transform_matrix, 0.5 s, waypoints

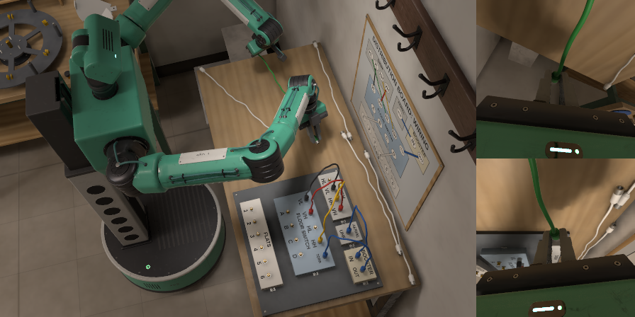R 678 -149 72, 13 -43 -89, 96 28 1, 13. L 574 275 85, -17 42 -89, -93 -37 0, 14. Base. Camera 339 -1004 1542, 4 50 -87, 97 -22 -9
right matrix: -0.244 0.961 0.132 0.678 0.858 0.277 -0.432 -0.149 -0.452 0.007 -0.892 0.072; gripper: 0.013
left matrix: 0.327 -0.930 -0.165 0.574 -0.830 -0.366 0.421 0.275 -0.452 -0.001 -0.892 0.085; gripper: 0.014
base: 0.000 0.000 0.000

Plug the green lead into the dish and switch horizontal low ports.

right matrix: -0.144 0.981 0.134 0.657 0.989 0.138 0.050 -0.224 0.031 0.140 -0.990 0.195; gripper: 0.000
left matrix: 0.333 -0.942 -0.037 0.592 -0.943 -0.332 -0.031 0.175 0.017 0.045 -0.999 0.196; gripper: 0.000
